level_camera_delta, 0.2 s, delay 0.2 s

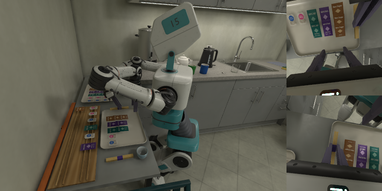R -151 597 906, 43 90 11, 25 0 -97, 16. L -35 533 814, 0 100 0, -22 0 97, 70. Base. Camera 650, 2 48 88, 100 -5 0

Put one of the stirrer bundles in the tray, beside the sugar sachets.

R500526496499503501504 L500500500 B500500500
